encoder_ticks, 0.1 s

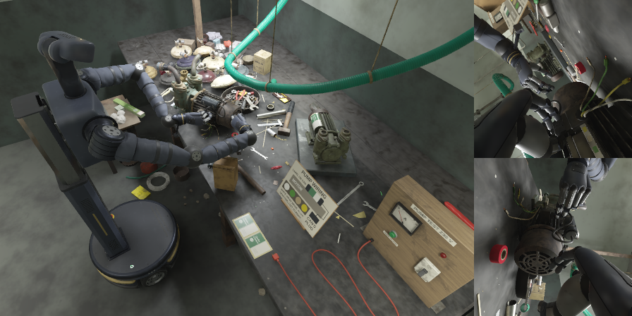R joints 56 16 -40 32 122 -63 -156, 739 -104 882, 74 49 -46, -43 87 25, 56, tips 15 11 124, 24 82 126, 7 82 125, -10 41 66, -22 39 60. L joints 73 23 -119 99 -30 -71 35, 612 46 891, 93 35 -10, -35 94 -1, 18, tips 16 -22 124, 24 -59 126, 6 -52 122, -10 -43 56, -22 -42 51. Torso joints 689. Base. Camera 34 -1117 1932, 37 57 -73, 83 -55 0
2687,2236,1591,2418,3441,1328,278,56,15,11,124,24,82,126,7,82,125,-10,41,66,-22,39,60,2878,2311,700,3179,1702,1239,2442,18,16,-22,124,24,-59,126,6,-52,122,-10,-43,56,-22,-42,51,689,0,0,2048

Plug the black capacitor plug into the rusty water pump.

2689,2234,1592,2412,3442,1326,276,57,15,11,124,24,83,125,7,83,125,-10,40,65,-21,39,59,2880,2313,700,3182,1708,1243,2440,40,16,-15,124,24,-71,126,7,-75,125,-10,-39,59,-21,-39,54,689,0,0,2048
